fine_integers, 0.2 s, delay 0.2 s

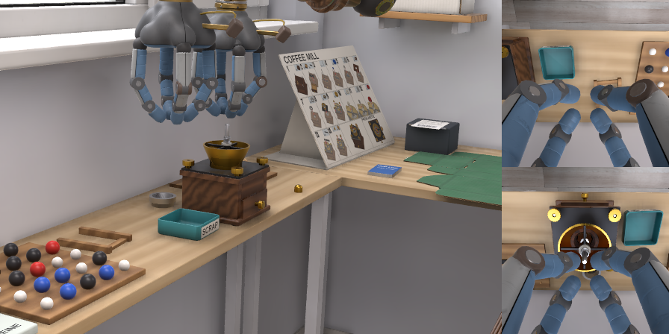R 557 72 210, 0 0 -100, 79 61 0, 25, tips 0 -22 179, 22 0 179, 0 22 179, -22 0 179. L 573 280 229, 0 1 -100, -62 79 1, 25, tips 0 22 179, 22 0 179, 0 -22 179, -22 0 179. Camera 7 1529 461, 32 -92 -23, -94 -33 4
55726,7211,20960,13794,28189,18,2471,0,-2232,17888,2238,-5,17886,15,2199,17876,-2223,27,17889,57303,28044,22906,-10240,29682,95,2506,0,2230,17858,2228,-11,17858,9,-2236,17859,-2216,34,17882

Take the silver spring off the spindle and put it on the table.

55673,7116,17006,13794,28194,10,2481,0,-2212,17876,2183,-5,17890,15,2185,17877,-2213,26,17892,57302,28112,22880,-10242,29679,96,2503,0,2224,17860,2214,-10,17860,-9,-2266,17861,-2280,19,17883
